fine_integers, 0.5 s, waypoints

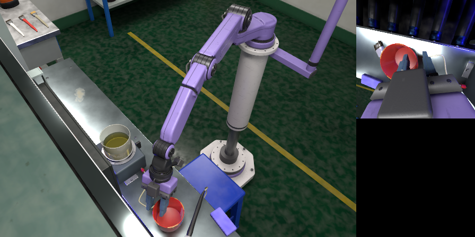R 705 229 48, 35 23 -91, 38 -92 -9, 36. Camera 884 541 893, -42 -49 -76, -76 64 0
70456,22853,4778,-28691,-5384,-5878,3643

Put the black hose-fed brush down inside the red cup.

69884,22711,8365,-28696,-5388,-5883,3643
